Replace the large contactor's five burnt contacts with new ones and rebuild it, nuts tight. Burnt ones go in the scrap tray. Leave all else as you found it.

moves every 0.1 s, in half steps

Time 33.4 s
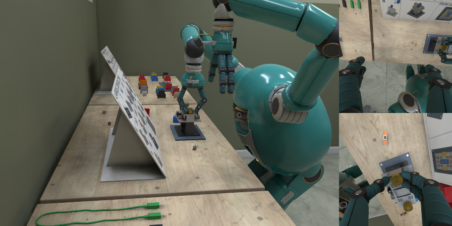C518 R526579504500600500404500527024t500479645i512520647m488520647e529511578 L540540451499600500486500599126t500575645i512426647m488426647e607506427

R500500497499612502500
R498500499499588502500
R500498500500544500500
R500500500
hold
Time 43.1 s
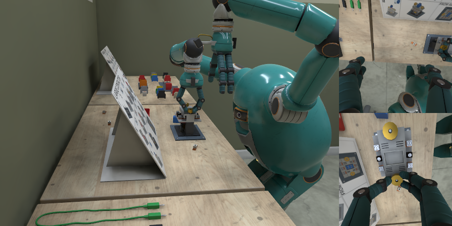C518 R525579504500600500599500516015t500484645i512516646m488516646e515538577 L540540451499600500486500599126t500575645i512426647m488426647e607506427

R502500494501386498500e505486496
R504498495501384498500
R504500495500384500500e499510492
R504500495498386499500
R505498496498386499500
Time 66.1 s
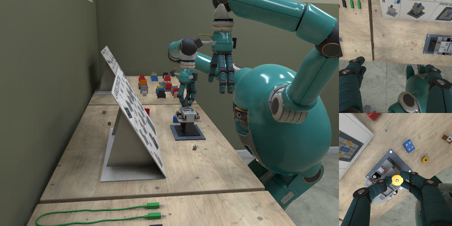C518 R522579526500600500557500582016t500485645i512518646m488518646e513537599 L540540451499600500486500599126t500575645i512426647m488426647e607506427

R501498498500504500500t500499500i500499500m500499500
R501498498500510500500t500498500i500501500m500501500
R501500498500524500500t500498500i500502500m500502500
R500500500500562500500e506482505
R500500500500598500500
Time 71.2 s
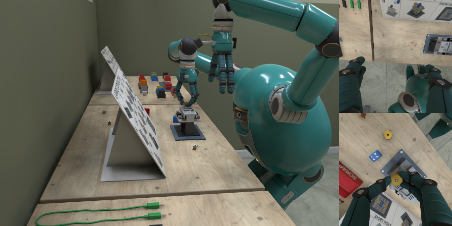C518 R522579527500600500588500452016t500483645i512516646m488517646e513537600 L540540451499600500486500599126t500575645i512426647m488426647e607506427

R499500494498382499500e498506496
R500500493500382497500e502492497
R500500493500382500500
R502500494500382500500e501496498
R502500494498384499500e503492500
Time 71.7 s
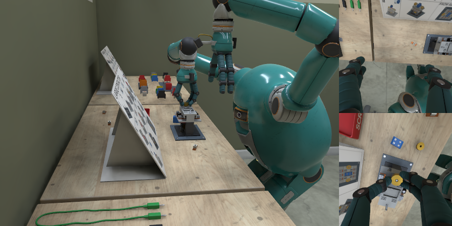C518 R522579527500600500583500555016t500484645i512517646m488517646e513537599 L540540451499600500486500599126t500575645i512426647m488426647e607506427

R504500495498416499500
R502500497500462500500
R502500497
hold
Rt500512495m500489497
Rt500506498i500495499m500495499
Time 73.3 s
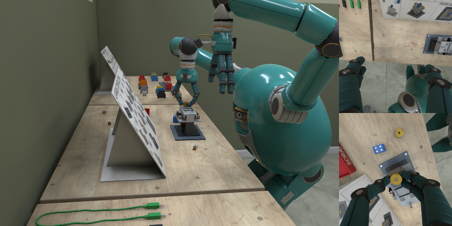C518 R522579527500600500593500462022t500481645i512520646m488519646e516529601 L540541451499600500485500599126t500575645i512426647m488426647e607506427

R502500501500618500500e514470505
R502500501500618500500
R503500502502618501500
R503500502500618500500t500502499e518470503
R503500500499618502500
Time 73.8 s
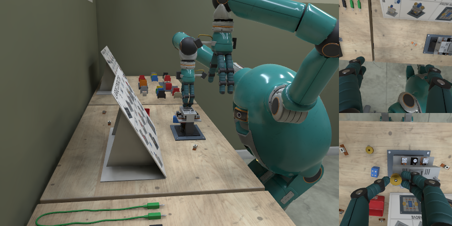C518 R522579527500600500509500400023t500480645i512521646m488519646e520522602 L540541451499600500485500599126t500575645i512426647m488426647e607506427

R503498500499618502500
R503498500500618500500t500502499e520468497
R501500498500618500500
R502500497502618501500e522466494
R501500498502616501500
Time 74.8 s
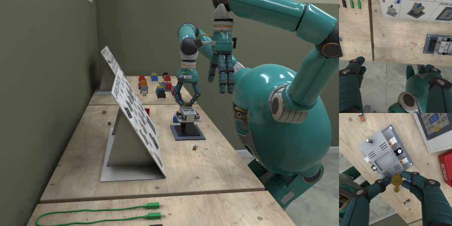C518 R523579526500600500412500548021t500482645i512521646m488520646e528510600 L540540451499600500486500599126t500575645i512426647m488426647e607506427

R501500498500588500500
R500500500500544500500t500500499m500498500
Rt500499500
hold
hold
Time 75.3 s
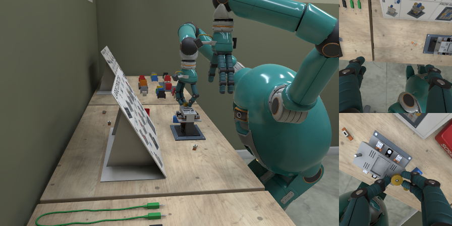C518 R523579526500600500430500571021t500481645i512521646m488520646e528509600 L540540451499600500486500599126t500575645i512426647m488426647e607506427

R500500500500498500500t500503501i500496500m500501500e493510502
R500500500500496500500e488516503
R500500500500490500500e485520504
R500500500500476500500t500502499i500499500m500498500e486518505
R502500501500440500500t500508496i500494498m500493498
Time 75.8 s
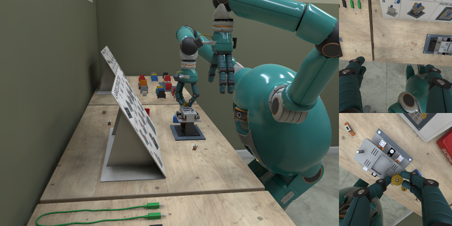C518 R523579526500600500420500560019t500483646i512519647m488520646e525513601 L540540451499600500486500599126t500575645i512426647m488426647e607506427

R502500501500406500500t500513493i500490496m500488496
R500500503500392500500t500514493i500488495m500488496e482528504
R499500502498388499500t500514494i500488496m500488496
R499500502498388499500e484526501
R497498500501388498500i500490497m500489497
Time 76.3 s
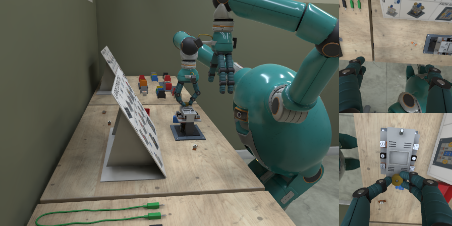C518 R523579527500600500406500465016t500484644i512517646m488518646e520521602 L540540451499600500486500599126t500575645i512426647m488426647e607506427

R497498500500386500500
R497500500498386499500e490522500
R497500500500388500500e494512498
R497498498500388500500
R497500498501388498500e488524496
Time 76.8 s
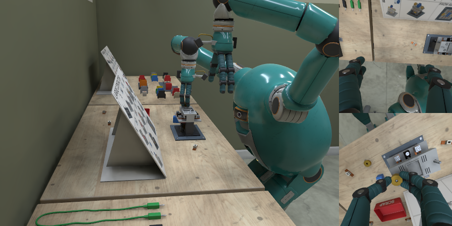C518 R523579527500600500484500401016t500484645i512516646m488517646e517527602 L540540451499600500486500599126t500575645i512426647m488426647e607506427

R497500498500388497500
R498500496500386500500
R496500495500386500500e490524490
R498500493500386500500
R499500494500388497500
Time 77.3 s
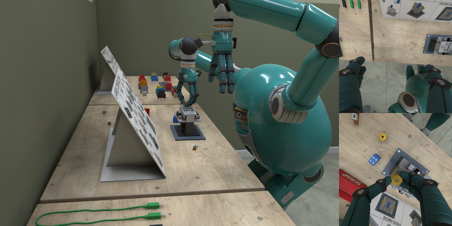C518 R522579527500600500578500437016t500484645i512517646m488517646e514534600 L540540451499600500486500599126t500575645i512426647m488426647e607506427

R499500494500388497500e492522494
R500500493500386500500
R500500493500386500500e498506493
R502500494500386500500e502492497
R502498494500388500500e502492497
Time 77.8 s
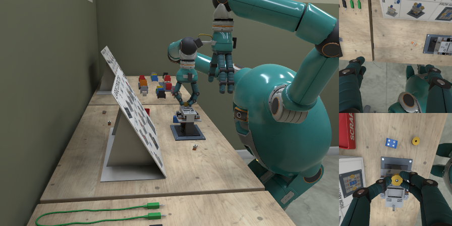C518 R522579527500600500593500535016t500484645i512517646m488517646e513537599 L540540451499600500486500599126t500575645i512426647m488426647e607506427

R502500494500388497500e502492497
R504500495500386497500e501496498
R504498495500394500500
R504500495500434500500
R502500497500476500500
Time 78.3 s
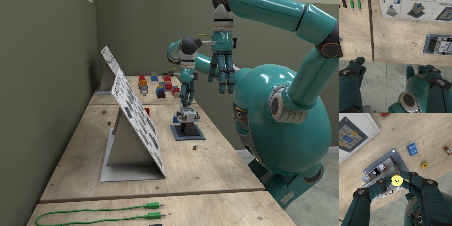C518 R522579526500600500538500592016t500485645i512517646m488518646e513538598 L540540451499600500486500599126t500575645i512426647m488426647e607506427

hold
hold
Rt500511496i500492497m500492497
R502500497498504499500t500504499i500497499m500497499
R502500497498512499500t500499500i500501500m500501500
R503500500500524500500t500498500i500502500m500502500e503490502
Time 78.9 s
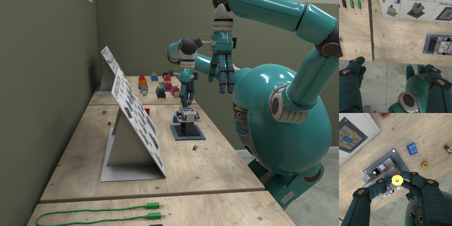C518 R522579526500600500543500590019t500483645i512519646m488520647e513538598 L540540451499600500486500599126t500575645i512426647m488426647e607506427

R503500500500560500500t500498500
R500500500500598500500e509474504
R499500502500616500500
R499500502500618500500
R499500502502618501500e511472508
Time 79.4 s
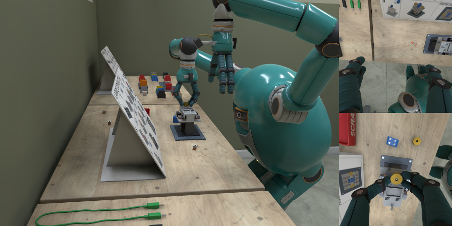C518 R522579526500600500598500520022t500481645i512520646m488520646e515533600 L540540451499600500486500599126t500575645i512426647m488426647e607506427

R500500503502618501500t500500499
R500498503499618502500e514468508
R500500503499618502500
R503500502500618500500i500499500e515470504
R503500502500616500500
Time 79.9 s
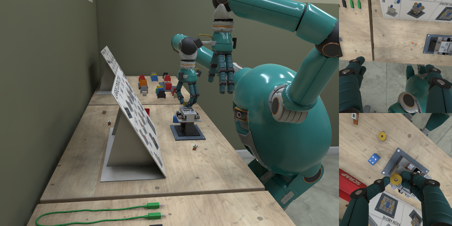C518 R522579527500600500563500422023t500480644i512520646m488520646e518525602 L540540451499600500486500599126t500575645i512426647m488426647e607506427

R503500502500616500500e516472502
R503500500500618500500t500502500
R503500500500618500500e518468499
R503500500502618501500
R504500498500618503500t500502500e520468497
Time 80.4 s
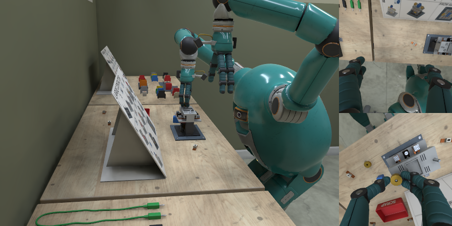C518 R523579527500600500460500408022t500481645i512520646m488520646e523517602 L540540451499600500486500599126t500575645i512426647m488426647e607506427

R502500497499618502500t500502499
R501498498499618502500t500502499e524468495
R498500499500618500500
R500500497500614500500m500499500e511486496
R500500497500612500500e502496497
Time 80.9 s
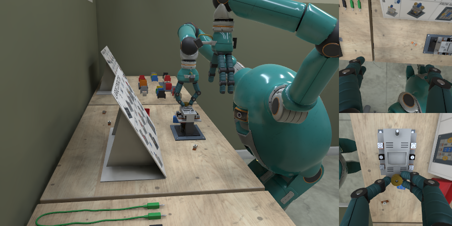C518 R523579526500600500400500492021t500482644i512520646m488520646e527510601 L540540451499600500486500599126t500575645i512426647m488426647e607506427

R500500497502612501500e501498496
R498500499502612501500e498502499
R498500499500614503500t500501500
R498500499499614502500
R500498500500578500500
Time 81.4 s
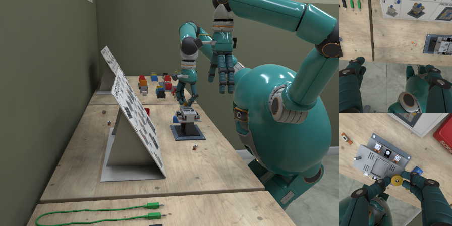C518 R523579526500600500441500581020t500482644i512520646m488520647e529508600 L540540451499600500486500599126t500575645i512426647m488426647e607506427

R500500500500532500500
Rt500500501
R500500500500500500500
Ri500498500m500497500
Rt500504500i500496500m500495500
R500500500500498500500m500499500e492510501
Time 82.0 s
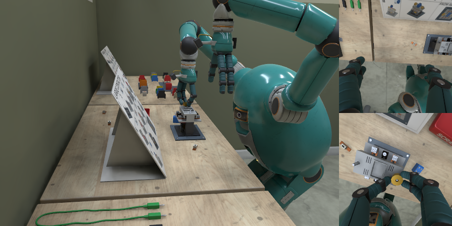C518 R523578526500600500447500585019t500483645i512519647m488519647e530507600 L540540451499600500486500599126t500575645i512426647m488426647e607506427

R500500500500490500500t500501500i500499500m500498500e483520502
R500502500500480500500t500509496i500492497m500491497e476530505
R502502501500448500500t500518492i500485494m500484494e472538504
R502500501500412500500t500522489i500482492m500481492
R502500501500392500500i500483493
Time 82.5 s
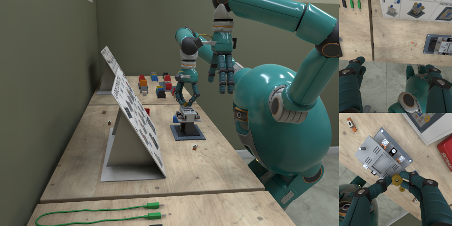C518 R523579526500600500413500550015t500485645i512517646m488517646e524515601 L540540451499600500486500599126t500575645i512426647m488426647e607506427

R502500501498386499500t500522489i500483493
R500500500500386497500i500483494e483528502
R499498502501386498500m500482493
R498498499500386500500
R497500500500384500500e486526499
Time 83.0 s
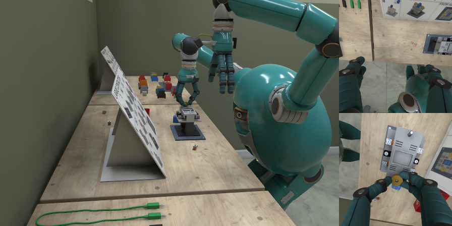C518 R523579527500600500414500449015t500485645i512516646m488517646e519524602 L540540451499600500486500599126t500575645i512426647m488426647e607506427

R497500500498384499500e493514500
R497500498498386499500
R497498498501386498500
R497498498500386500500e489524494
R498500496500386500500
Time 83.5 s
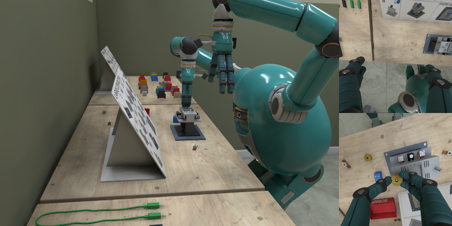C518 R522579528500600500503500400015t500484645i512516646m488517646e516530601 L540540451499600500486500599126t500575645i512426647m488426647e607506427

R498500496500386500500
R496500495501384498500e490524490
R498498493501384498500
R499498494498386499500
R499500494498386499500e496510495
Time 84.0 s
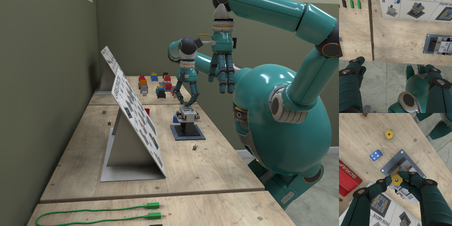C518 R522579527500600500589500454015t500484645i512516646m488517646e513537600 L540540451499600500486500599126t500575645i512426647m488426647e607506427

R500500493500384500500e501496496
R500498493500384500500
R502500494500386500500e498506493
R502500494500386500500e504488498
R502498494501384498500e504488498
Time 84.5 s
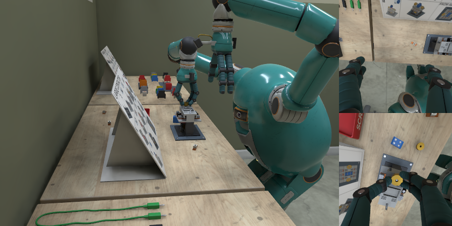C518 R522579527500600500583500555015t500484645i512516646m488517646e513537599 L540540451499600500485500599126t500575645i512426647m488426647e607506427

R504500495501384498500
R504500495498386499500e495516494
R504498495498388499500
R502496497500422500500
R502494497500468500500
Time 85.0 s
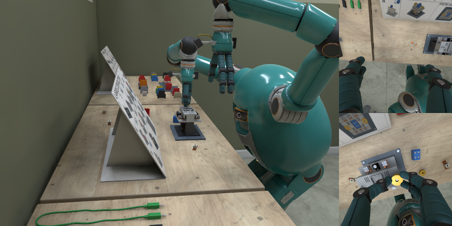C518 R522578526500600500511500599015t500485645i512517646m488517646e512541598 L540540451499600500486500599126t500575645i512426647m488426647e607506427

hold
hold
R501498498t500513494i500489496m500489496
R501500498500504500500t500502499i500498499m500498499
R501500498500512500500t500499500i500501500m500501500
R501500498500524500500t500498500i500502500m500502500
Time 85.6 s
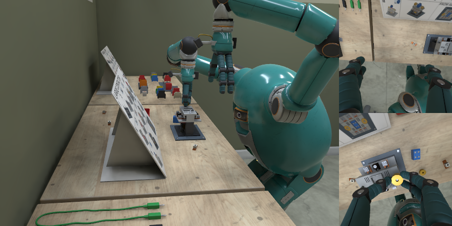C518 R522578526500600500516500599019t500483645i512519647m488519647e512541597 L540540451499600500486500599126t500575645i512426647m488426647e607506427

R501500498500558500500t500497500i500502500m500502500
R500500500500592500500t500498500e507478508
R499500502500608500500
R499500502499610502500
R499502502499610502500e508476509
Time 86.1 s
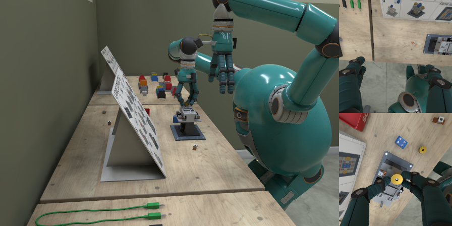C518 R522578526500600500586500551022t500481645i512521647m488521647e513536599 L540540451499600500486500599126t500575645i512426647m488426647e607506427

R499500502500610500500
R500500503500610500500e511472506
R500500503500612500500
R500500503500612500500e512472507
R500500503500610500500
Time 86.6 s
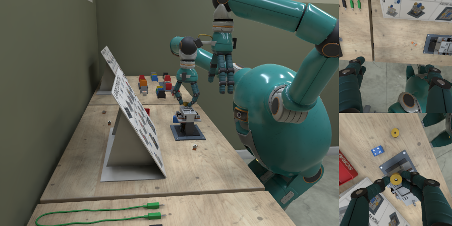C518 R522579527500600500588500453023t500480645i512521647m488521647e516529601 L540540451499600500486500599126t500575645i512426647m488426647e607506427

R502500501502610501500e513472502
R502500501500610500500
R502500501500610500500e515472504
R504500501500604500500t500502499
R503498500499566502500
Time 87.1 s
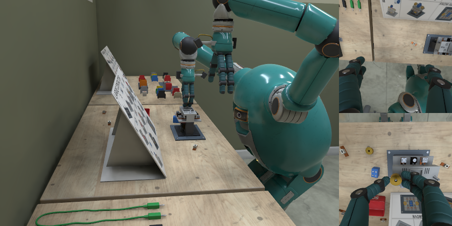C518 R522579527500600500511500401023t500480645i512521647m488521647e520522602 L540540451499600500486500599126t500575645i512426647m488426647e607506427

R501500498500524500500
R500500500
Rt500502499
Rt500499500i500495500m500495500
R500500500500498500500
R499500502500496500500i500495500m500495500
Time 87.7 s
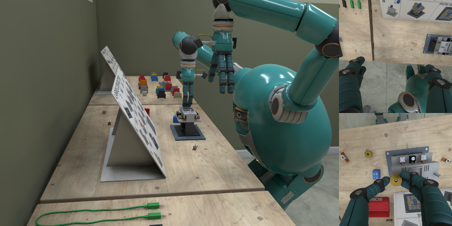C518 R522578527500600500507500400021t500479645i512518647m488518647e520521602 L540540451499600500486500599126t500575645i512426647m488426647e607506427

R499500502500490500500t500499501i500495500m500499500
R499500502500476500500i500499499m500498499
R499500502500442500500t500508497i500492497m500492497e494510501
R499500502500408500500t500517493i500486494m500485494
R499500502500394500500t500522490i500481492m500482492
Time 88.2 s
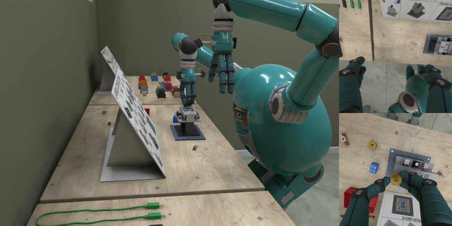C518 R522579527500600500547500412017t500482644i512516647m488515646e518524602 L540540451499600500486500599126t500575645i512426647m488426647e607506427

R499500502500390500500m500483493e488524496
R498500499500390500500m500483493
R498500499500388500500i500481492
R498500499501388498500e489524494
R498500499501390498500
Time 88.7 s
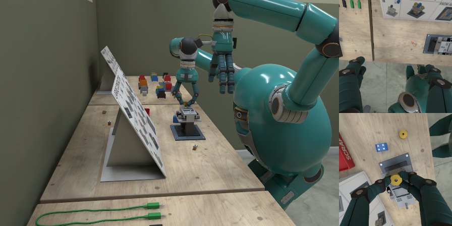C518 R522579527500600500600500495015t500483644i512515646m488515646e515532601 L540540451499600500486500599126t500575645i512426647m488426647e607506427

R498500499500390500500
R498500499500390500500e492522494
R501498498500390500500
R501498498500390500500
R501500498500388500500e493522490
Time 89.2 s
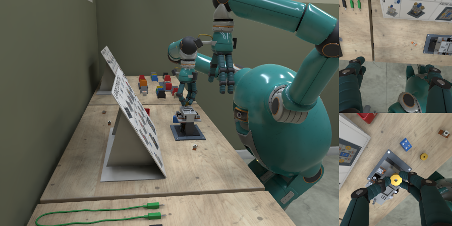C518 R522578527500600500557500582015t500483644i512515646m488514646e513538599 L540540451499600500486500599126t500575645i512426647m488426647e607506427

R501500498500396500500
R500496497500436500500
R498496499500476500500
hold
hold
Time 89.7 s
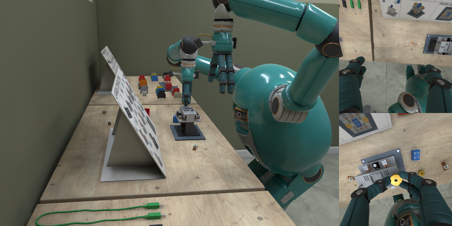C518 R522578527500600500510500599015t500483644i512515646m488514646e512541598 L540540451499600500486500599126t500575645i512426647m488426647e607506427

hold
R498500499500502500500t500510496i500490496m500491497
R498504499500504500500t500499500i500499500m500499500
R498504499500512500500t500498500i500501500m500501500
R498502499500524500500i500502500m500502500
R498500499500558500500e505482506
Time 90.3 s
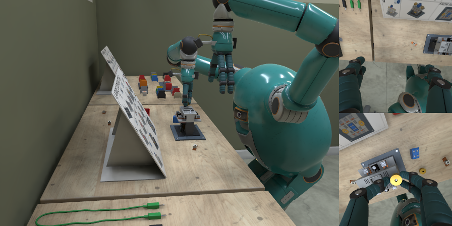C518 R522578526500600500524500597020t500480644i512518647m488518647e512541598 L540540451499600500486500599126t500575645i512426647m488426647e607506427

R498500499500592500500
R499500502500608500500m500499499
R499500502499610502500m500498499e509474512
R499500502499610502500
R500500503500612500500
